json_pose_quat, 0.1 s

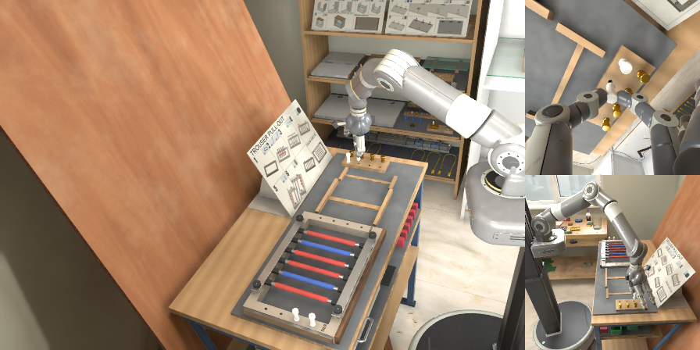R 518 -462 953, 2 -5 -100, 25 -97 6, 10, tips 0 -19 175, 30 116 164, 0 15 177, -30 116 164. Base. Camera 372 1226 2060, 26 -78 -58, -97 -23 -12
{"arm": {"position": [0.518, -0.462, 0.953], "rotation": [0.028, 0.991, 0.128, 0.005], "gripper": 0.010, "thumb": [0.000, -0.019, 0.175], "index": [0.030, 0.116, 0.164], "middle": [0.000, 0.015, 0.177], "ring": [-0.030, 0.116, 0.164]}, "base": [0.000, 0.000, 0.000]}

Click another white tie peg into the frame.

{"arm": {"position": [0.523, -0.440, 0.986], "rotation": [0.027, 0.991, 0.128, 0.004], "gripper": 0.000, "thumb": [0.000, 0.006, 0.163], "index": [0.030, 0.108, 0.169], "middle": [0.000, -0.022, 0.156], "ring": [-0.030, 0.108, 0.169]}}
